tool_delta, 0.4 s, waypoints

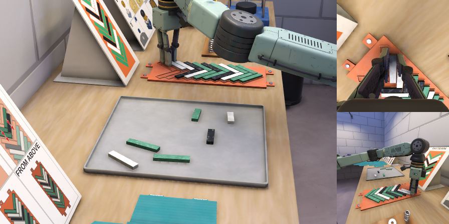R 8 559 1419, 1 100 0, 80 -1 60, 14. Base. Camera 586, 0 46 89, 100 -1 0

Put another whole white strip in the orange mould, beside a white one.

R500500501500500500515 B500500500
